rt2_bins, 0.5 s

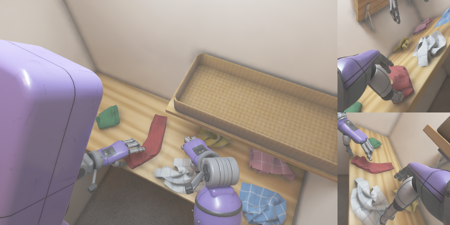R 380 -131 963, 0 0 -100, 65 76 0, 96, tips 15 -12 123, 21 106 124, 4 107 125, -13 107 122. L 332 96 853, 30 -17 -94, -81 47 -35, 71, tips 15 -9 124, 21 -104 125, 4 -86 125, -12 -86 122. Base. Camera 132 -212 1748, 42 26 -87, 44 -90 -5

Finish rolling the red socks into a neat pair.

0 128 128 128 128 128 128 0 128 128 128 128 128 128 128 128 128 128 128 128 128 128 113 128 128 131 139 128 119 127 128 137 129 128 133 128 128 130 128 128 128 128
